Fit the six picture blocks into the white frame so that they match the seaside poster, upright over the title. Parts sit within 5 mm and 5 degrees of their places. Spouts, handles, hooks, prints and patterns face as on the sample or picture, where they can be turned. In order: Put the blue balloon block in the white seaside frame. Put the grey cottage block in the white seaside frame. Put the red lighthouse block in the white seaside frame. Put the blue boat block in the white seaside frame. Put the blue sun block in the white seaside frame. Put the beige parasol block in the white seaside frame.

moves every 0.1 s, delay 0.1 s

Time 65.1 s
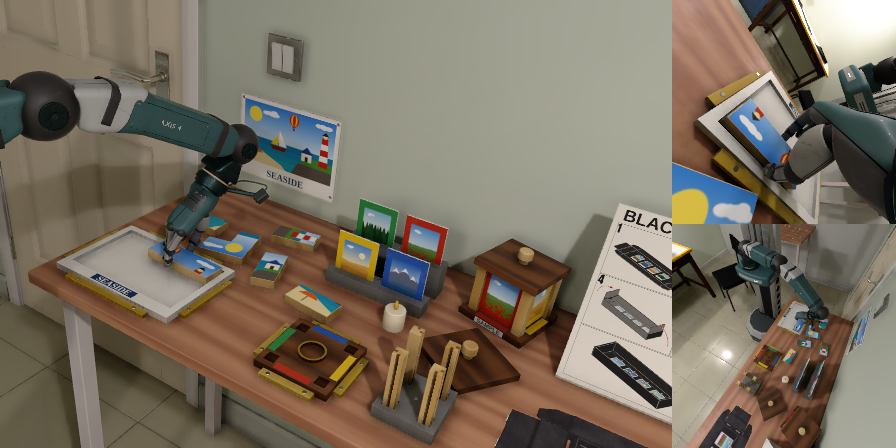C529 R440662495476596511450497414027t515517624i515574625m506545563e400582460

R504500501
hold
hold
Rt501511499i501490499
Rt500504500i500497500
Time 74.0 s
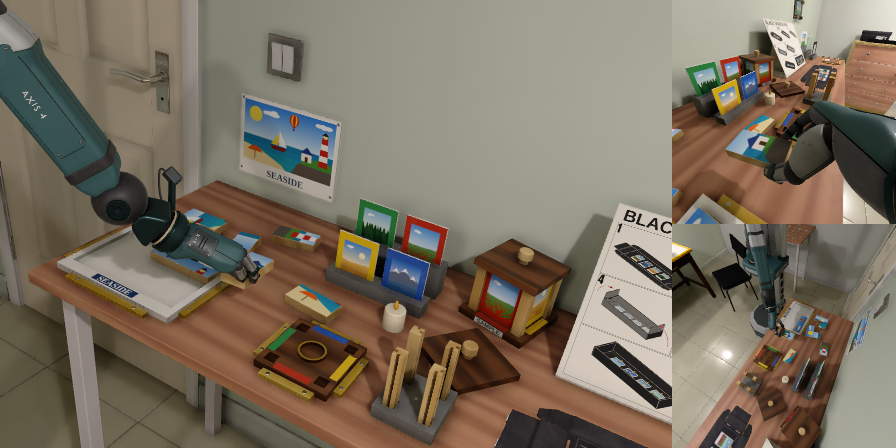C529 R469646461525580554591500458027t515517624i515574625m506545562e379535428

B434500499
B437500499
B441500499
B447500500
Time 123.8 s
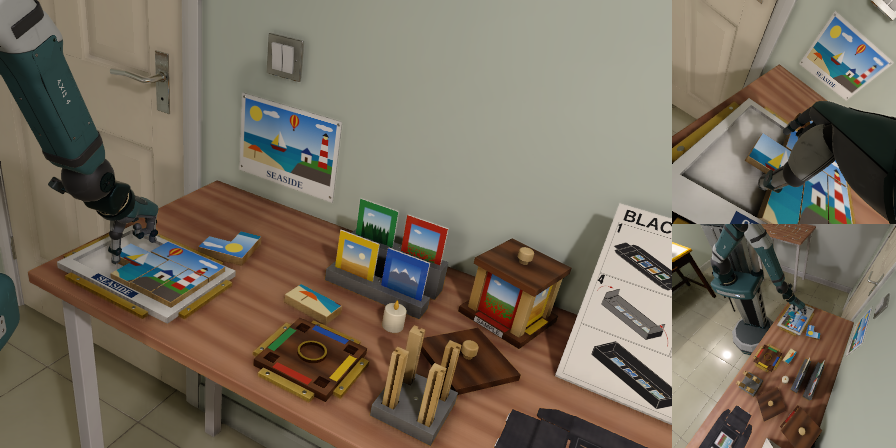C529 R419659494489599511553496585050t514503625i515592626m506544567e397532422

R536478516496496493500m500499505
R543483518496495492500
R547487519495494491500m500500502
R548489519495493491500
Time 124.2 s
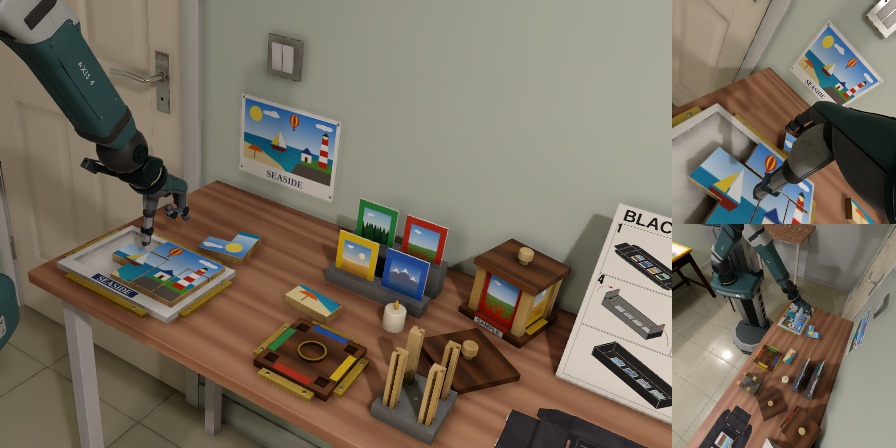C529 R435650501499600505546496589064t515492624i515600626m506543573e400531419

R549491519495493491500
R548494519495492491500
R546498518495492492500
R541502516495493493500
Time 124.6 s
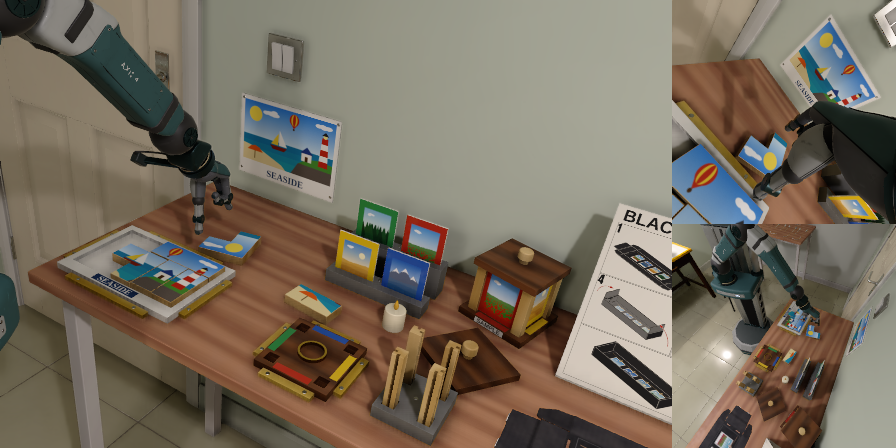C529 R456646509512599497535498594065t515492624i515600626m506544574e408537423

R529506510497495495500
R516508505499497497500
R507505502500499498500
hold
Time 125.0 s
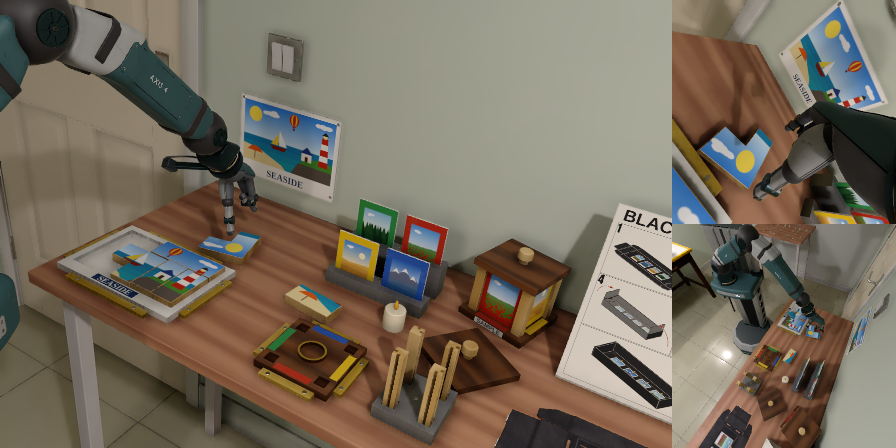C529 R467649513519598494529501596065t515492624i515600626m506544574e413545427

hold
hold
R499501499t500496499i500506498
R499503499
R500506500
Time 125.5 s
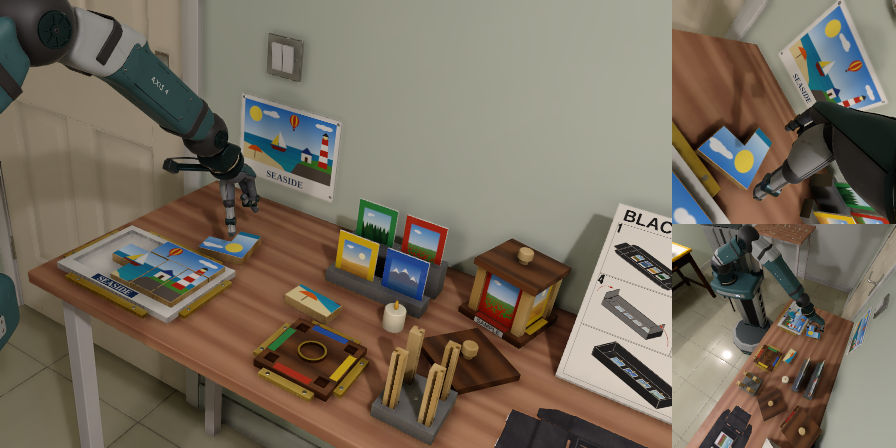C529 R467649513519598494529500596066t515491624i515601625m506544574e414545427

R500509500
R500513500
R499517500
R500519500
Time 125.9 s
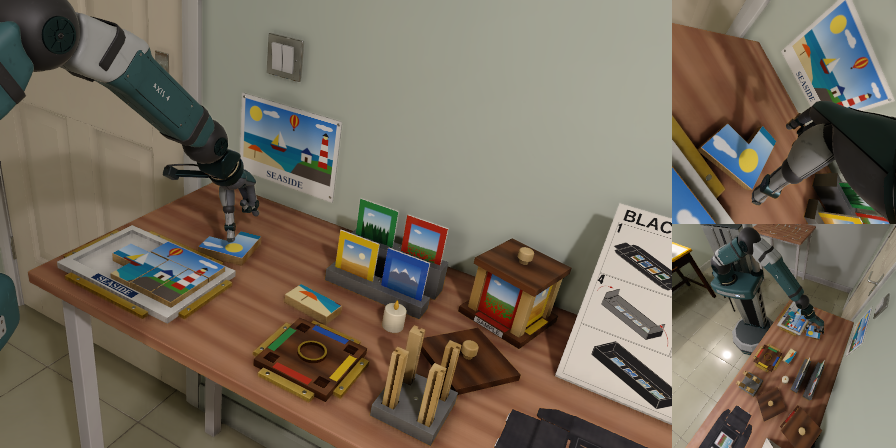C529 R467653513519598494530500596071t515488623i515605624m506544574e415547428

R500519500
R500516500
R500513500
R500510500
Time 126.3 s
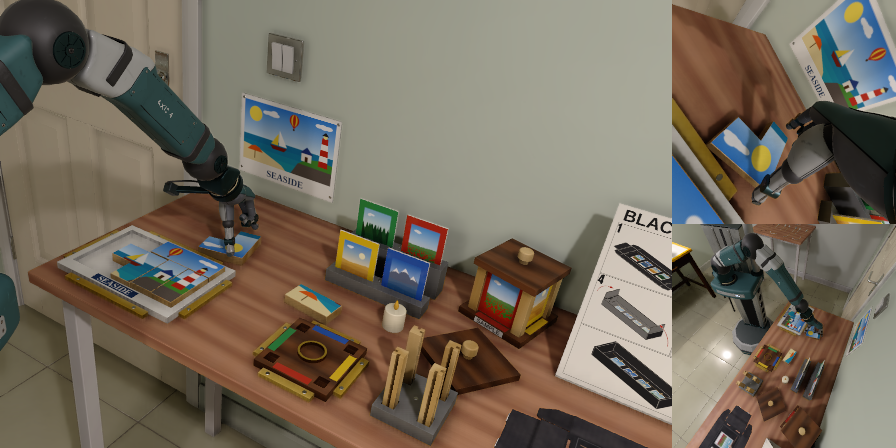C529 R467660513519598494530500596071t515488623i515605624m506544574e416552431

R500507499
hold
hold
hold
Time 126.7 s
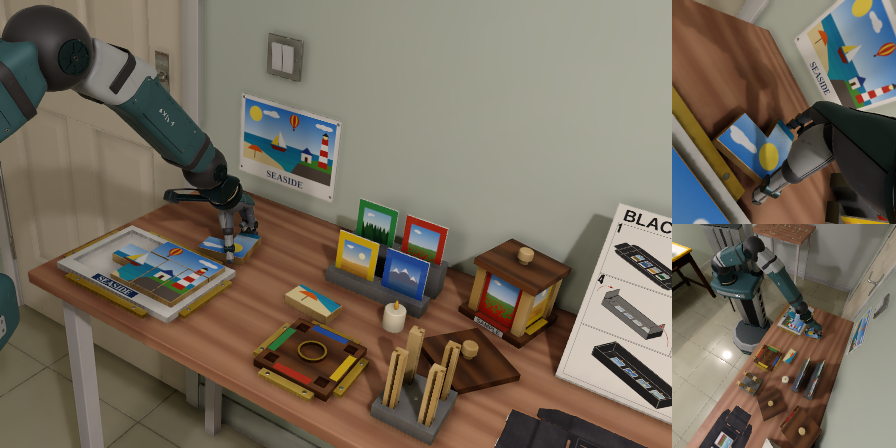C529 R467664513519598494530500596071t515488623i515605624m506544574e417554431

Rt500504501i500495501
hold
Rt500508501i500494501
Rt500503501i500501500
Rt499509502i500497501m500500499
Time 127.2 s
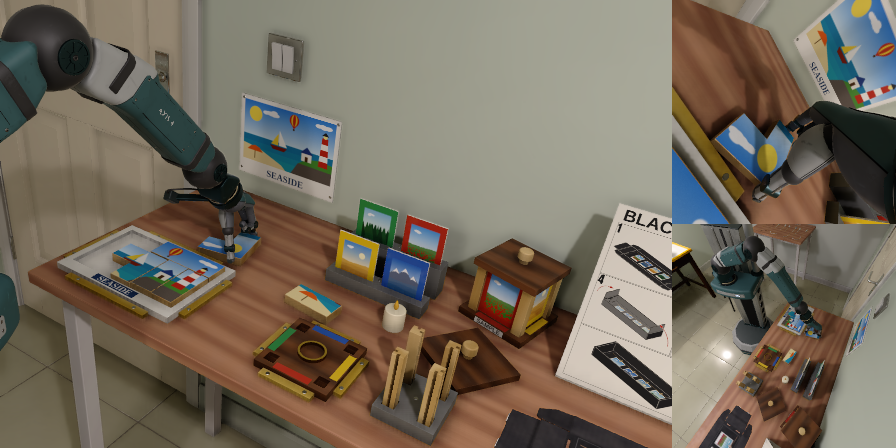C529 R467664513519598494530500596066t516491624i515599626m506544574e417554431

R499500500t500514503i501492502m500500497
Rt500516503i501487503
Rm500500497
R500497500m500500497
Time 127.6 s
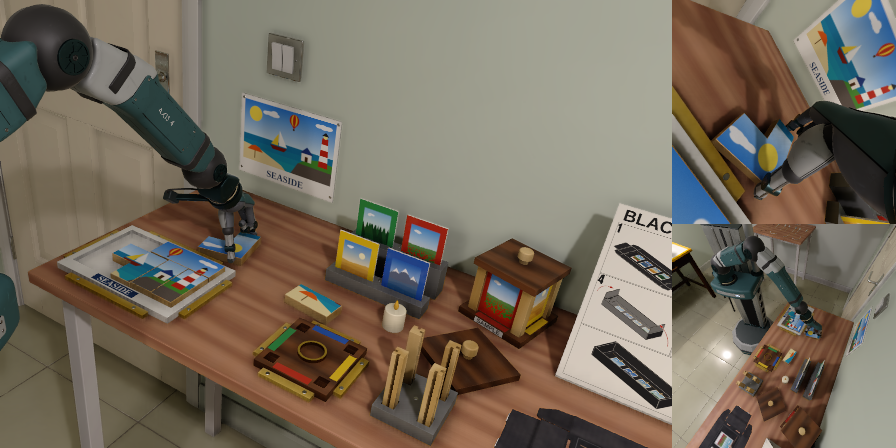C529 R467664513519598494530500596064t515493624i515600626m506544572e416554431

R500491500m500500497
R499480498500504503500m500500497
R497469495500511509500
R496461493499517515500m500500497
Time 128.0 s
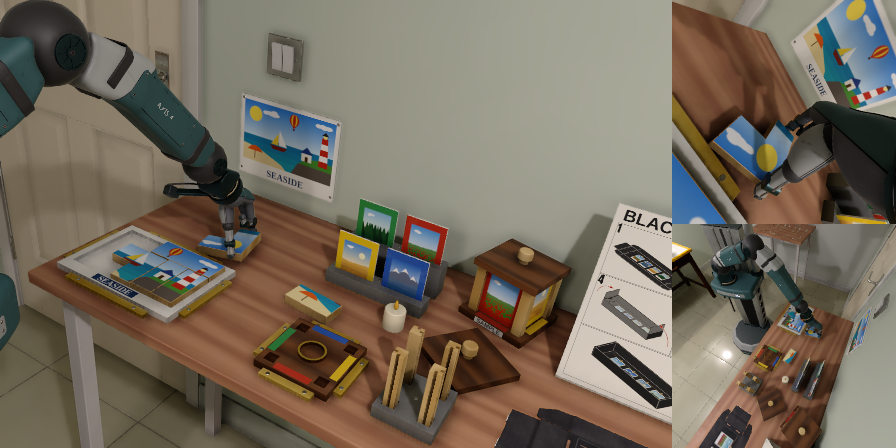C529 R467660513517598494531500595063t515493625i516599626m506544568e416551430

R495460492498521518500
R495461491498524518500
R495463490498525517500t501514502i499488502m500501497
R495464490498525517500
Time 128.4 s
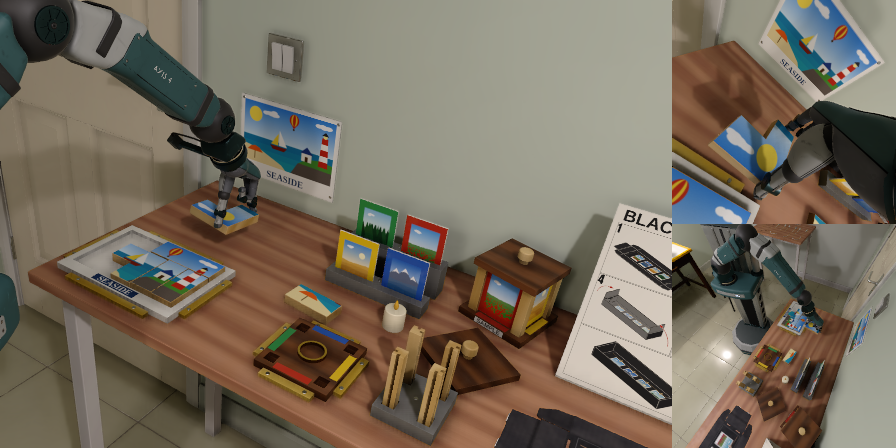C529 R464646510495599491553511584063t515493624i516599626m506544566e414543425

R494465490497526516500
R494465490496526515500
R493466489495526514500
R493467489495527514500i501492502
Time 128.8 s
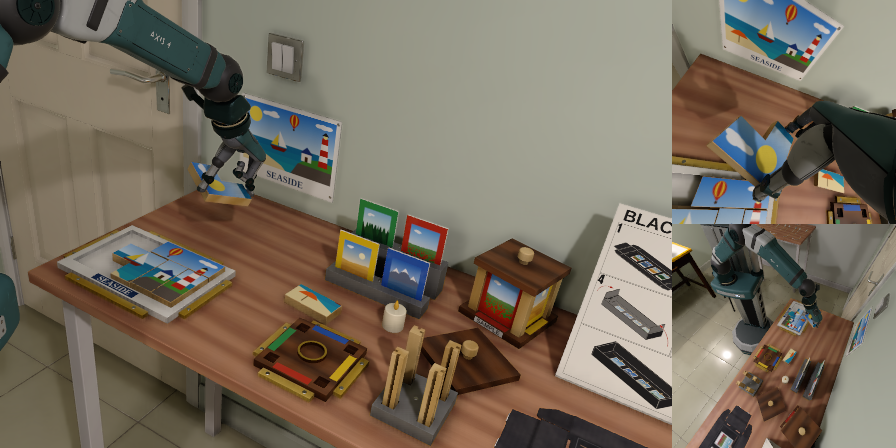C529 R460629506466594495578531555065t515491624i515597626m506545563e412538421

R493467489494527513500
R492468489494527512500
R492469489493527511500
R492471489493526509500
